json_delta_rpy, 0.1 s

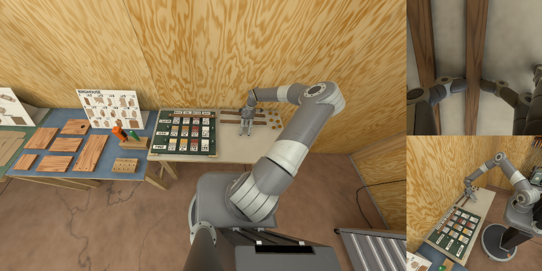R 633 -150 11, 0 0 -100, -100 5 0, 20, tips 0 -24 158, 30 110 168, 0 19 160, -30 111 168. Base. Camera 7 157 879, 50 1 -87, 1 -100 0

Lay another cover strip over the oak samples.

{"arm": {"position": {"x": 0.0, "y": 0.1, "z": 3.1}, "grip": 0.03, "index": {"index_x": 0.0, "index_y": -1.8, "index_z": 1.1}, "middle": {"middle_x": 0.0, "middle_y": -2.1, "middle_z": -0.7}, "ring": {"ring_x": 0.0, "ring_y": -1.0, "ring_z": 0.4}}}
